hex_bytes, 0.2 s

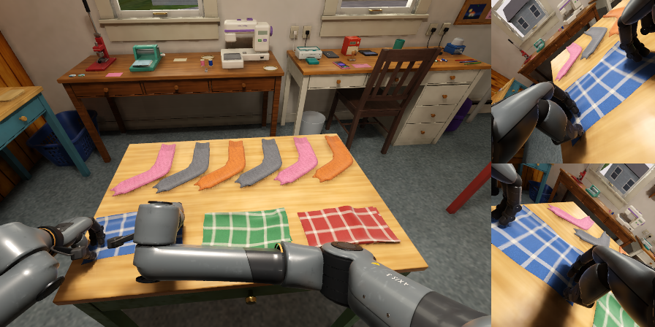R -200 551 338, 0 100 -2, -23 2 97, 20, tips 17 29 124, 25 65 124, 6 65 124, -13 40 67. L -387 549 298, 0 100 1, 13 1 -99, 20, tips 17 -28 123, 25 -65 125, 6 -65 125, -13 -40 67. Base. Head -5 41. Camera 687, 0 66 75, 100 0 0

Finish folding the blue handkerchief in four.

800800843800800800CA38008008008008008008008008008008008007FD80885A800800800C9F800800800800800800800800800800800800800800800800800
